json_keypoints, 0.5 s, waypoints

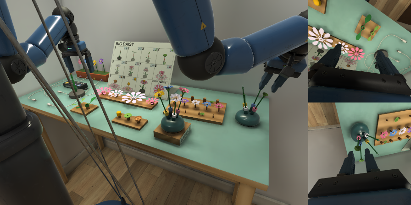R 482 -456 175, 30 24 -92, -17 97 19, 29. L 330 292 211, 10 3 -99, -29 96 0, 94. Base. Camera -201 -403 455, 75 45 -48, 48 -87 -7
{"right": {"points": [445.7, -484.9, 285.8, 486.5, -480.3, 170.3, 478.1, -432.5, 179.8]}, "left": {"points": [318.3, 288.3, 330.0, 313.1, 346.5, 210.7, 346.7, 237.5, 210.5]}, "base": [0.0, 0.0, 0.000]}

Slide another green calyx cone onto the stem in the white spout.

{"right": {"points": [450.0, -417.8, 314.9, 476.2, -418.2, 195.2, 481.3, -370.3, 206.4]}, "left": {"points": [318.1, 289.2, 329.3, 313.5, 346.9, 209.8, 346.2, 237.7, 210.2]}, "base": [0.1, 0.2, 0.000]}
